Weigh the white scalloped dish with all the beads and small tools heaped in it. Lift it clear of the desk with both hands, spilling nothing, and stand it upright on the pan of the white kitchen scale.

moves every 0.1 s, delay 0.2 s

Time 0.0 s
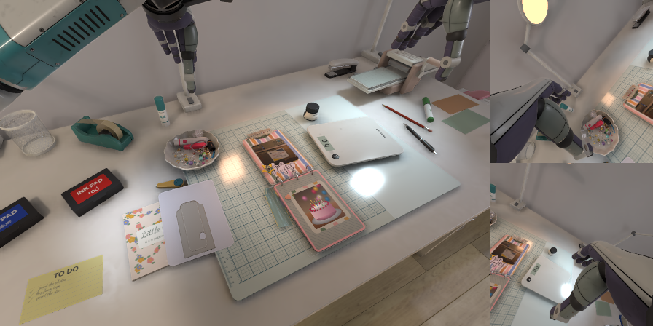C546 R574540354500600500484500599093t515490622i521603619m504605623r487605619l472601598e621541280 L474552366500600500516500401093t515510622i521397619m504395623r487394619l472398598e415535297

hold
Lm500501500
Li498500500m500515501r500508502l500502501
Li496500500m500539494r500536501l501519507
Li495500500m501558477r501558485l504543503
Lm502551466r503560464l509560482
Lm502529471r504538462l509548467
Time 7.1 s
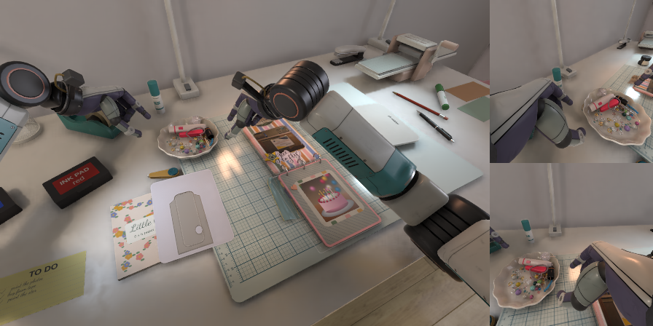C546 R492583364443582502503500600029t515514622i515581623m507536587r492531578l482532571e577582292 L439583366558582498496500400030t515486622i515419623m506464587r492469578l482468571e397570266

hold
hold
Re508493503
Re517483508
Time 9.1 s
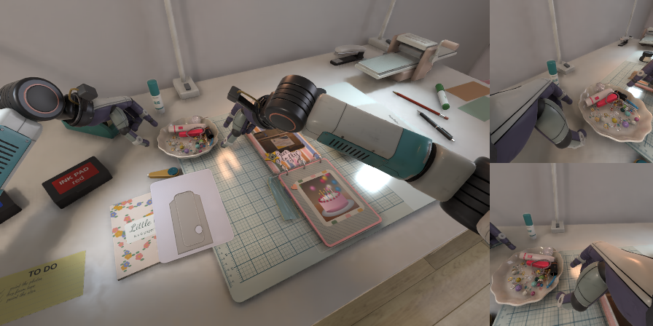C546 R489591365442582501502499600033t515511622i515583623m507536587r492531578l482532571e587568299 L443592365557582499498500400034t515489622i516416623m506464587r492469578l482468571e399575263

R493504500 L508503500
R493502500 L508501499
R493500500 L507500499
R495499500 L505500499
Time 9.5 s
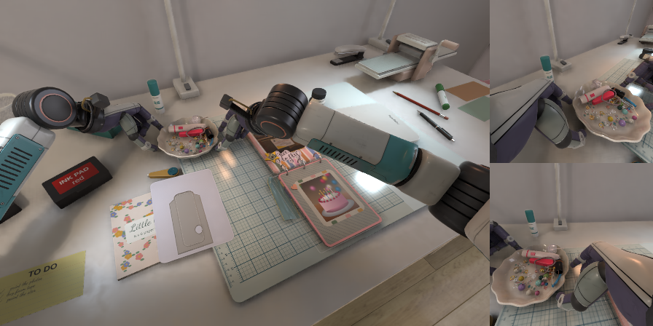C546 R485594365442582501502499600033t515511622i515583623m507536587r492531578l482532571e584570300 L447594365557582499498500400034t515489622i516416623m506464587r492469578l482468571e400576264

R496499499i500501500 L504500500
R496499499i500501500 L504500500
R495499499500499500500 L505500499
L505499499
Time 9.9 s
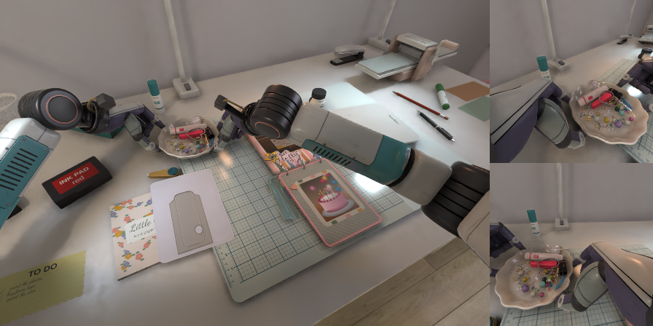C546 R483594365443582502502499600034t514511622i515584623m507536587r492531578l482532571e583570300 L448594365557582499499500400034t515489622i515416623m506464587r492469578l482468571e401576264

R496497499 L505498499
R496496499t502500500i502501500 L504497499
R496491499 L504492499
R496486499 L504487499
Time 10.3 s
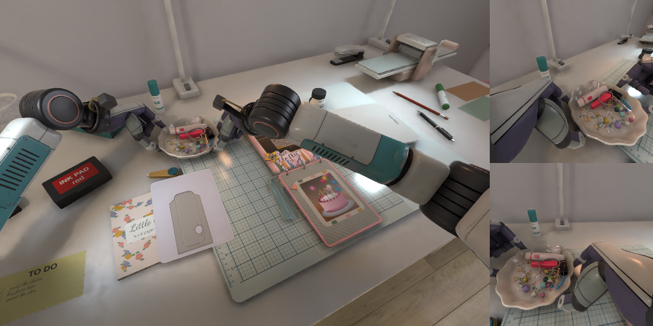C546 R483594365443582501502500600034t513511622i514584623m507536587r492531578l482532571e582570300 L449594365557582499499500400034t514489622i514415623m506464587r492469578l482468571e401576264

R496483499t503500500i503500500 L504483499t502500500i503502500
R496482498t504500500 L504482499
R496482498 L504483499
R496483498 L504485499t502501500i503502501
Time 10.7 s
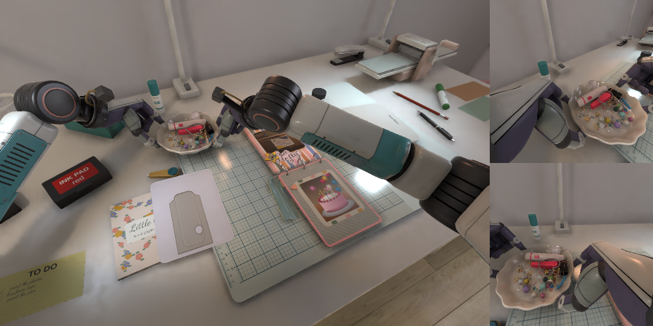C546 R483589365443582502502500600034t513511622i514584623m507536587r492531578l482532571e582568302 L449589365557582500500500400034t514489622i514415622m506464587r492469578l482468571e400574265

R496487498t504499500 L504488499
R496491498i503500501 L505492499
Rt504499500 L505496499
hold
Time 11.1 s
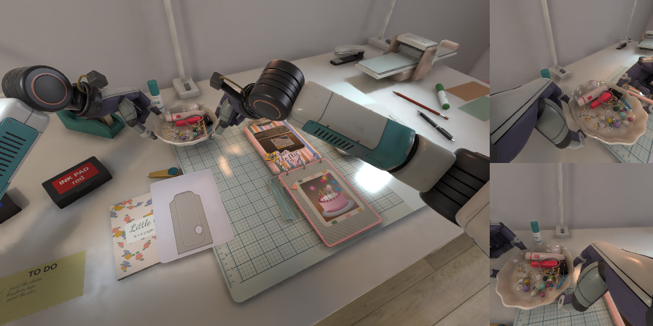C546 R483584365443582502502500600034t514511622i515584622m507536587r492531578l482532571e582566303 L448584365557582500500500400034t515489622i514415623m506464587r492469578l482468571e399573266

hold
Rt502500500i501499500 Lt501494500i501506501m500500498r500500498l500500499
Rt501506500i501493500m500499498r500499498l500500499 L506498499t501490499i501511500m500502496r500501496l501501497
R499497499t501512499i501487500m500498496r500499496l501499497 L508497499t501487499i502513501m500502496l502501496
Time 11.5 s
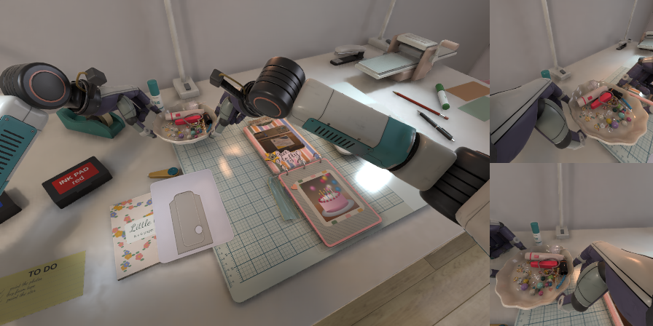C546 R483583365443582502502500600034t515511622i515584623m507536587r492531578l482532571e582566303 L448583365557582500500500400034t515489622i514416623m506464587r492469578l482468571e399573266

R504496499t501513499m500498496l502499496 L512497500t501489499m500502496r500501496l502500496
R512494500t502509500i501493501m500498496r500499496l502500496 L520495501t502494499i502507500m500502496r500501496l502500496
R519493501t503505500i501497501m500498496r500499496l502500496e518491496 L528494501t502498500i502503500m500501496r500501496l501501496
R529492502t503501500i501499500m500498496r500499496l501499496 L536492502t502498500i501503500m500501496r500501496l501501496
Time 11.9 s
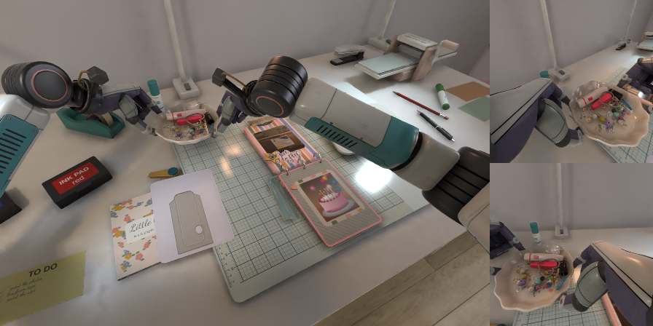C546 R486583365443582501502500600029t512513621i514580623m507534583r492531575l483531567e585565302 L451583365557582500500500400024t513483622i514422623m506466582r492470574l483469566e401573268

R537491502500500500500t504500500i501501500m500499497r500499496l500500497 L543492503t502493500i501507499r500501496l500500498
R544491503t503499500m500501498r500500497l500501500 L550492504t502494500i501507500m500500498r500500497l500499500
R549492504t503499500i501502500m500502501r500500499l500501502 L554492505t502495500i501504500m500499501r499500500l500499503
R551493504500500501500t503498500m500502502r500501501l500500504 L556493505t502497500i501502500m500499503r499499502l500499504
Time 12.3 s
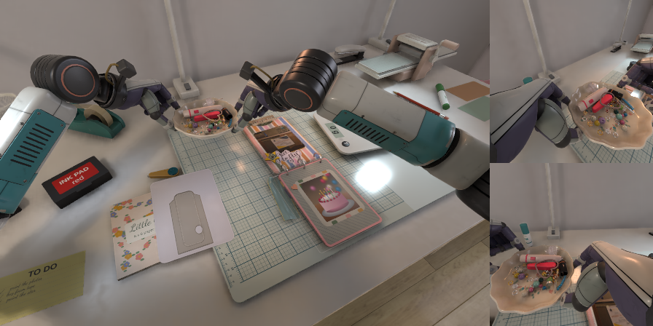C546 R500580366443582502502500600026t512515622i514580623m507532579r492529571l483531562e597560297 L466580367557582499499500400018t513480622i515426623m506467578r492471570l483470561e409573274

R551494504i501502500m500501503r499501502l500500504e534481478 L556494505500501500500t502498500i501502500m500499504r500499502l500499504
R551495504m500501503r499501502 L555495505m500499504r500499502l500499504
R551496504500500500500m500501503r500500502l500501503 L556496505m500499503r500500502
R551496504 L556496504501501499500t502498500l500500503
